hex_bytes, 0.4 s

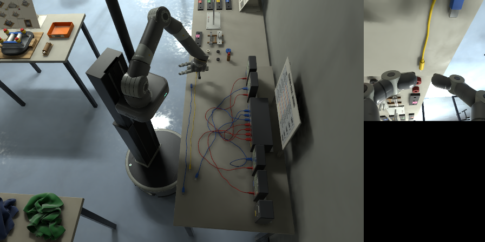R -9 1437 1297, -11 89 44, -99 -12 -1, 21, tips 0 -23 158, 30 125 157, 0 21 161, -30 125 157. Base. Camera 1507, -7 86 51, 100 8 0

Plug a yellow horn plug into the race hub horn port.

7A38338CA7CA8057A8DCD800800800800800800800800800800800800800800800
